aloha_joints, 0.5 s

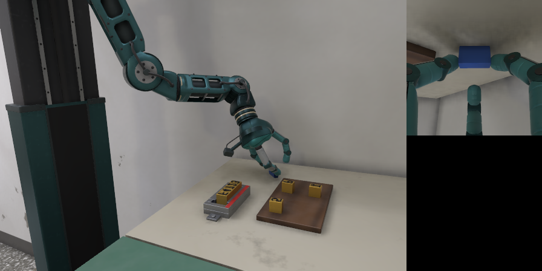R joints -62 15 70 -36 -82 -35, 370 373 854, 35 44 -83, -42 87 28, 42, tips 0 -29 153, 26 15 153, -25 14 152. Torso joints 811. Camera 745 -367 1129, -64 73 -22, 76 65 -4
[-1.078, 0.258, 1.217, -0.624, -1.433, -0.607, 0.28, 0.000, -0.029, 0.153, 0.026, 0.015, 0.153, -0.025, 0.014, 0.152, 0.811]

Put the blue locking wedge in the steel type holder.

[-1.076, 0.256, 1.226, -0.622, -1.439, -0.613, 0.08, 0.000, -0.016, 0.148, 0.010, 0.006, 0.146, -0.009, 0.006, 0.146, 0.811]
